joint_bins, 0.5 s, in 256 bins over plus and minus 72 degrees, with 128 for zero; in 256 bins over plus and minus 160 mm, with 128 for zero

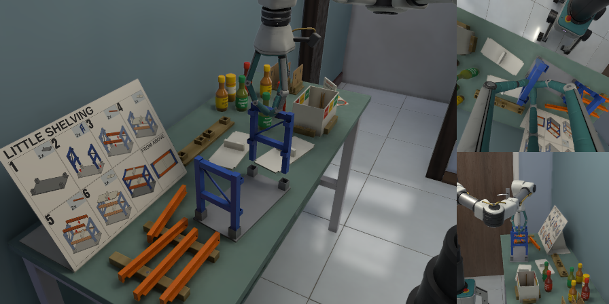R joints 73 46 -67 109 -102 103 155, 468 -148 207, 0 -2 -100, 10 99 -2, 7, tips 0 -16 199, 6 4 197, -5 4 197. Torso joints 309. Base. Camera 126 614 636, 43 -72 -55, -86 -51 0

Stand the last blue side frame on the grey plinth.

123 128 126 127 124 123 130 33 128 129 127 128 128 128 128 128 128 128 128 128 128
